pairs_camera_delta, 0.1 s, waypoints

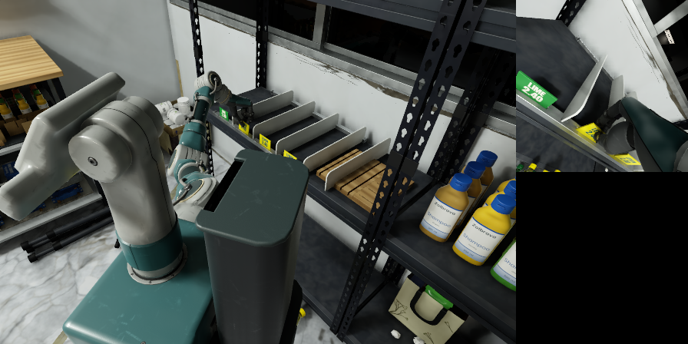R -53 -189 1239, 20 82 53, 80 -45 39, 0, tips 15 40 124, 24 52 126, 6 54 125, -10 43 56, -22 42 51. Base. Camera 1360, 1 -77 -64

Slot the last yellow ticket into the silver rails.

position x=-2 y=+3 z=+5 rotation rx=-2.1 ry=+0.9 rz=-1.0 thumb thumb_x=+2 thumb_y=+16 thumb_z=-6 index index_x=-3 index_y=-9 index_z=-4 middle middle_x=-1 middle_y=-8 middle_z=-4 ring ring_x=+0 ring_y=+0 ring_z=+0 little little_x=+1 little_y=-2 little_z=+1 | base forward=+0 left=+0 turn_left=+0.0
